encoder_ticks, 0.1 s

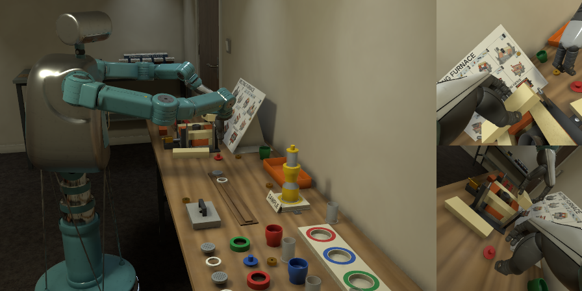R joints 83 20 -73 54 100 -67 -53, 613 -91 103, 0 -1 -100, 20 98 -1, 49, tips 15 15 125, 21 78 126, 4 79 125. L joints 88 29 -78 90 51 -75 62, 612 105 161, -1 -7 -100, -100 2 1, 34, tips 16 -22 124, 21 -72 125, 4 -72 125. Torso joints 290. Base. Camera 182 -1869 699, 22 92 -32, 97 -23 -1
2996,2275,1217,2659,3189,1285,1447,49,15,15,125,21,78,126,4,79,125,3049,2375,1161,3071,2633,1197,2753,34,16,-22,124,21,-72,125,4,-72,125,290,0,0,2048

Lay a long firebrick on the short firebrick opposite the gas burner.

2996,2276,1217,2659,3189,1285,1447,49,15,15,125,21,78,126,4,79,125,3044,2374,1159,3073,2623,1196,2764,20,18,-46,118,20,-56,121,4,-64,123,290,0,0,2048
